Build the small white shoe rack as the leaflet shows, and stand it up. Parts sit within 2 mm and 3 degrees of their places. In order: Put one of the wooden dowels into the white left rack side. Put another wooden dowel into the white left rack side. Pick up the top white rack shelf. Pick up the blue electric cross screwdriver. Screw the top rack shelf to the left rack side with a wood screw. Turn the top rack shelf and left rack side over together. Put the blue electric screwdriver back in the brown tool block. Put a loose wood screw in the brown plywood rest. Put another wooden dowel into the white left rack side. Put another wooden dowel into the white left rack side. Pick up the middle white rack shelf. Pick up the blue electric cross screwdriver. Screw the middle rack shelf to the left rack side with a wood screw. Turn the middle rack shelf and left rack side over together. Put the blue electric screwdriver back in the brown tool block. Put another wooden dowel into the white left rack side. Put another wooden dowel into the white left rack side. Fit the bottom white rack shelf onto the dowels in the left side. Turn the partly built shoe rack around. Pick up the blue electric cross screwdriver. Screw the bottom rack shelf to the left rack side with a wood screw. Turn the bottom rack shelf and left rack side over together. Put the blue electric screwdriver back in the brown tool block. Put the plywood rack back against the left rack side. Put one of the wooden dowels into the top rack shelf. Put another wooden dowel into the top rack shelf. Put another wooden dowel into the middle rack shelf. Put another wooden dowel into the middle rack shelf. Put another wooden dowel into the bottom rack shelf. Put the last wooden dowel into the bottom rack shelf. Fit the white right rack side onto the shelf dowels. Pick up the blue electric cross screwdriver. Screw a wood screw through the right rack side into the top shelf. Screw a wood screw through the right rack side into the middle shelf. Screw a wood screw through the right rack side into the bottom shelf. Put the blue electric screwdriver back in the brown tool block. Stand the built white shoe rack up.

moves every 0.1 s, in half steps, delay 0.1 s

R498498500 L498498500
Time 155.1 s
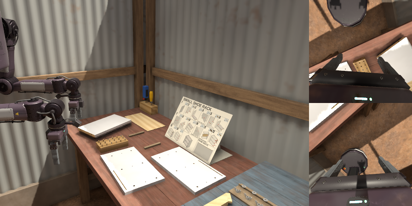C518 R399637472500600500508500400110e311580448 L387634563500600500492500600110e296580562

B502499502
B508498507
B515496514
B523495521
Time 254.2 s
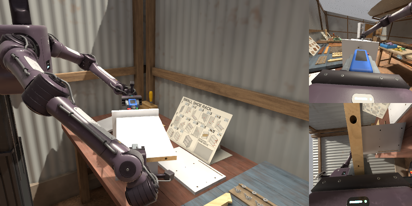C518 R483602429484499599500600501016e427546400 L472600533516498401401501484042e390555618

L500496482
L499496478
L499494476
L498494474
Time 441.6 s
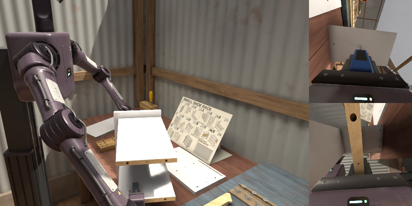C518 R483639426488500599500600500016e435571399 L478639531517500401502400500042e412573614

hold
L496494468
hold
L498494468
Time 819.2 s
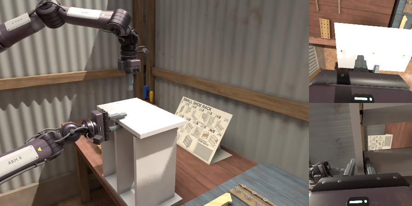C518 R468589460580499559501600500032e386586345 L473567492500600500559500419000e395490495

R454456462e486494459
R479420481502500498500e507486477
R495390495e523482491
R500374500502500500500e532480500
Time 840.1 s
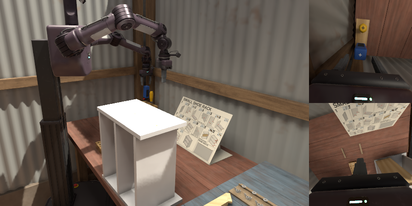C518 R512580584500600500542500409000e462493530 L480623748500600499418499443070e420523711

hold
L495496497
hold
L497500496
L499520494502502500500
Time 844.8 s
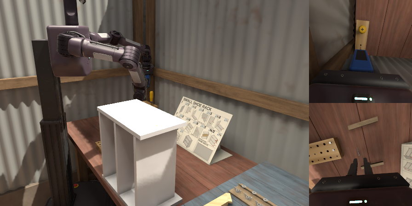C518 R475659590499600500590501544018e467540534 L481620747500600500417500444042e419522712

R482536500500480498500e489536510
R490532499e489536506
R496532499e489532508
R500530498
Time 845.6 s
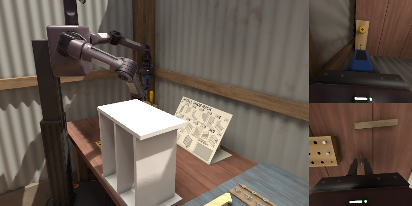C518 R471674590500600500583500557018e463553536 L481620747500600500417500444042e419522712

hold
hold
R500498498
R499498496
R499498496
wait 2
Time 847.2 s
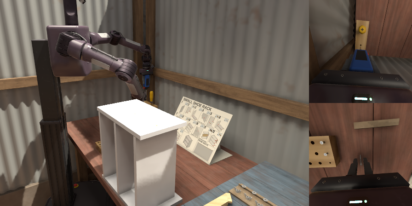C518 R472677590500600500582500557018e462555538 L481620747500600500417500444042e419522712

R497518496e488524504
R497516496e488520504
Re493512505
R498502498
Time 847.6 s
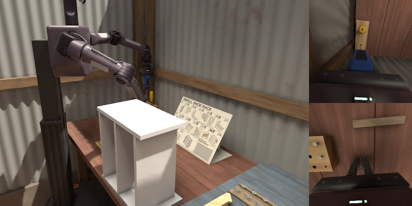C518 R472681590500600500582500557018e460559538 L481620747500600500417500444042e419522712

hold
R498498498500500500482
hold
R498498498
hold
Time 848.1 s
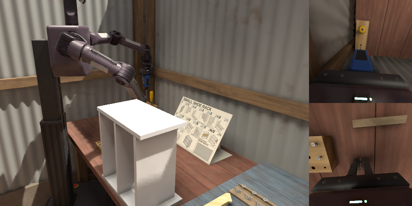C518 R472681590500600500582500557018e460559538 L481620747500600500417500444042e419522712

hold
hold
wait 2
R498474498
R498450498
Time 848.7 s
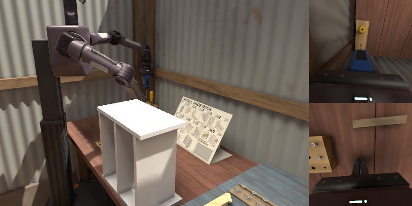C518 R472681590500600500582501557002e460558537 L481620747500600500417500444042e419522712

R499450496
R497464496
R500480498
hold
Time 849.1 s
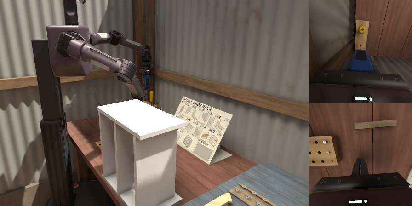C518 R472672590500600500582500557002e462554534 L481620747500600500417500444042e419522712

hold
R497486505508488499500 L496458486
R497472510518474496500 L494420471
R498458514523464493500 L491402451502500498500
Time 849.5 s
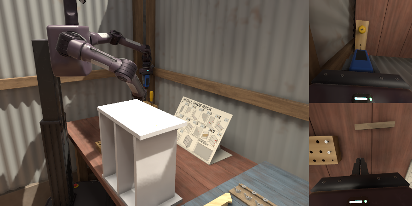C518 R472670592500600504578498562002e463551530 L481615746500600500417500444042e415517714

R497450519527458490500 L489406435
R497446523529454488500e507458461 L490410425500496500500
R499446524528454486500 L493414422498492502500
R500444526528454484500 L493416422498486502500
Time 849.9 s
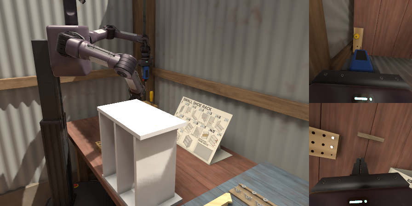C518 R472659596504597524553478582002e464542520 L479595732501600501418502442042e407509717

R497444525528454482500 L493416420500478500500e491460493
R497442525529454478500e487486449 L493414418500474500500e496438482
R497442523529456474500e483492450 L489414417498472500500e499430476
R497442521528458472500 L489414419498472500500e500428472
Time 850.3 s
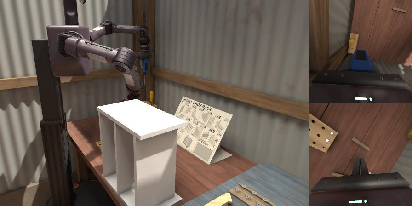C518 R472646602506589545518454587002e462538509 L478577715501600501429501430042e403498714

R497440523528458470500 L491416420500472500500e503428465
R497442525526460468500e480502460 L493416422500472500500e505430461
R499442524526462466500e478508461 L493416420498472500500e504434457
R499440522527464462500e484498470 L493416418498472500500e504436453
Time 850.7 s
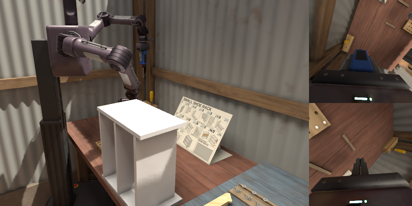C518 R471635607508578562484439578002e459536503 L477562700501600501443501418042e402487709

R499438522527466460500 L491416418500472500500e503438449
R497440523527468460500 L490420417500474500500e503442445
R495440523526470458500e483512476 L492426412500474500500e504448445
R497438521526472456500e481516476 L493438404498472500500e509458448
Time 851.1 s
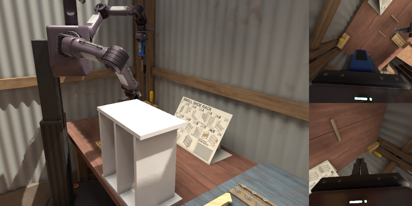C518 R471621613510559580443437553002e455536495 L475542680501600501464501407042e401471696

R499440520526476454500 L492452396498472500500e512464452
R499438522526478452500 L489468392500476500500e511466450
R497438521524480452500 L489480390500480500500e516476453
R495440521524484452500 L489490389498488498500e525486460
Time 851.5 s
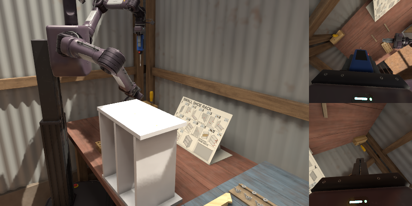C518 R472607618511539592416455530002e453537493 L474534658501600501483501401042e403464686

R497442521524486452500 L489496389e531490459
R496448517522488457500 L490498396e525484450
R496454515519492461500 L491502404500500500500e523486450
R496462513516496468500 L491506420e527494462
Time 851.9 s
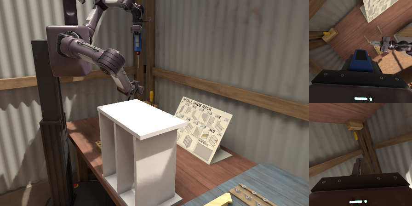C518 R471595622512519598403482515002e453538493 L472533635501600501487501401042e407461677

R497468510513498474500 L494514440e529504478
R497478508507498481500 L498522468e523510493
R497484506504498487500 L497526490e519512503
L496526501e515510508
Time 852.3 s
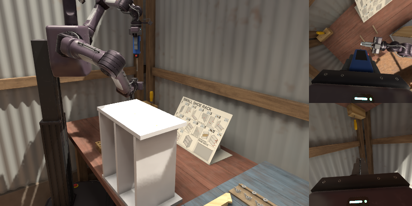C518 R471590624512509599401498513002e454539494 L471537623501600501487501401042e411461674

R496496503502500498500 L496522503e513508506
L496512503e508506503
Le504504499
hold
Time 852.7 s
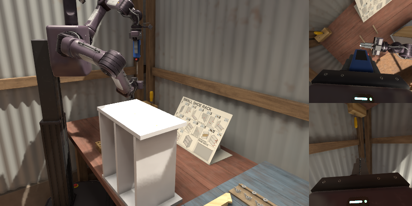C518 R471589624512507599401501512002e454539494 L471542624501600500487500401042e413463676

hold
L498496500
hold
R498500502
R497500505
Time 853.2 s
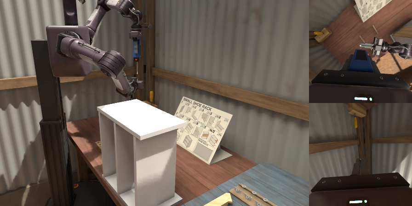C518 R471589624512507599401501512002e454540494 L471542623501600500487501401042e413463676

hold
hold
hold
hold
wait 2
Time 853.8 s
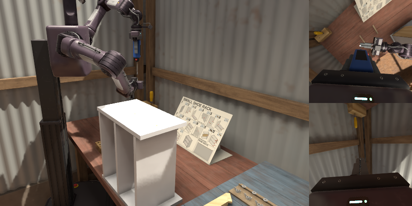C518 R471589625512507599401501512002e454540495 L471542623501600500487501401042e413463676

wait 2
L496510503
L497520505498500498500
L497522505
L497516505
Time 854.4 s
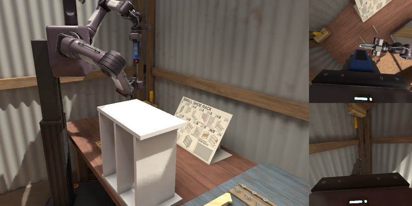C518 R471589625512507599401501512002e454540495 L471545624502600499487500401042e415465678

L496514503
L496510499
L496506499
L496504499
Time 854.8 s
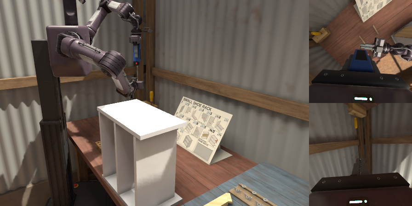C518 R471589625512508599401501512002e454540495 L471548624502600500487500401042e416466679

L496504501
hold
hold
L496504501
L496506501
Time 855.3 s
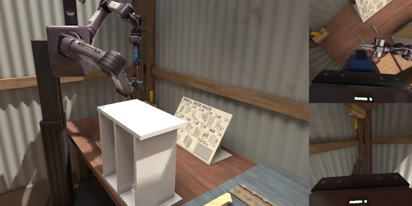C518 R471590625512508599401500512002e454540495 L471548624502600499487500401042e416466679

hold
hold
hold
hold
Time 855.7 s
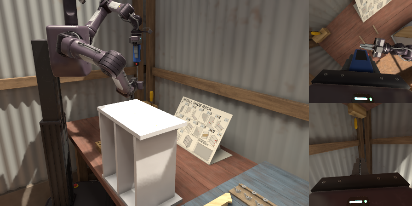C518 R471590625512508599401501512003e454540495 L471549624502600499487500401042e416466679

L496502501
L496498501
L496498501
hold
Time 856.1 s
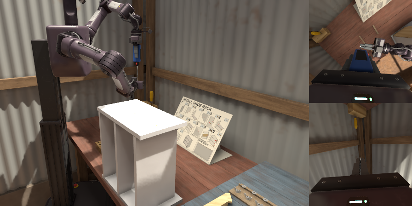C518 R471589625512508599401501512002e454540495 L471548624502600499487500401042e416466679

hold
hold
hold
hold
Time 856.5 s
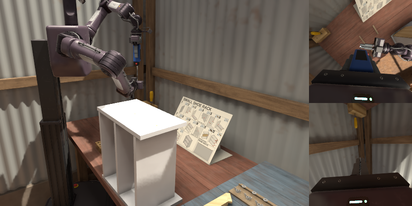C518 R471589625512508599401501512002e454540495 L471548624502600499487499401042e416466679

hold
hold
R498496500500500500518
hold
hold
